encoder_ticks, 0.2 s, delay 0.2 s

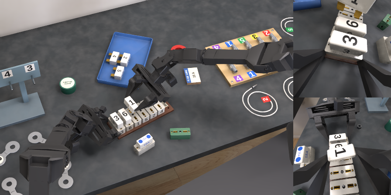R joints 36 41 72 48 48 89, 483 -26 85, 2 70 -72, 99 11 13, 49. L joints 34 42 84 -121 -40 -96, 472 56 19, 4 -69 -72, -100 -5 0, 65. Camera -353 466 1309, 53 -34 -78, -51 -86 3
2455,2514,2868,2597,2597,3061,49,2434,2529,3003,672,1590,961,65

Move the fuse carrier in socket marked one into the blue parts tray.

2403,2509,2867,2580,2556,2663,39,2434,2529,3003,672,1590,961,59
